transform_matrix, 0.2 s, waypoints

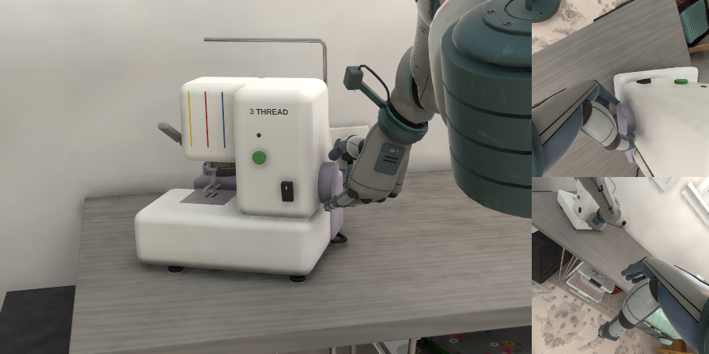R 469 135 294, 0 0 -100, 78 62 0, 93, tips 15 -10 122, 21 103 119, 4 105 123, -13 105 119, -28 101 98. L 648 606 128, 50 80 -33, 44 9 89, 33, tips 15 -14 122, 15 -86 122, 6 -37 86, -9 -31 78, -18 -32 71. Camera -373 117 435, 83 49 -26, 50 -87 -3
right matrix: -0.621 0.783 0.000 0.469 0.783 0.621 0.000 0.135 0.000 0.000 -1.000 0.294; gripper: 0.093; thumb: 0.015 -0.010 0.122; index: 0.021 0.103 0.119; middle: 0.004 0.105 0.123; ring: -0.013 0.105 0.119; little: -0.028 0.101 0.098
left matrix: -0.743 0.444 0.502 0.648 0.593 0.089 0.800 0.606 0.310 0.892 -0.330 0.128; gripper: 0.033; thumb: 0.015 -0.014 0.122; index: 0.015 -0.086 0.122; middle: 0.006 -0.037 0.086; ring: -0.009 -0.031 0.078; little: -0.018 -0.032 0.071

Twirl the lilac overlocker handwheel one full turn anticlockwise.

left matrix: -0.746 0.433 0.505 0.649 0.592 0.086 0.801 0.606 0.303 0.897 -0.321 0.128; gripper: 0.013; thumb: 0.017 -0.037 0.117; index: 0.018 -0.054 0.119; middle: 0.006 -0.035 0.082; ring: -0.009 -0.030 0.074; little: -0.016 -0.031 0.067
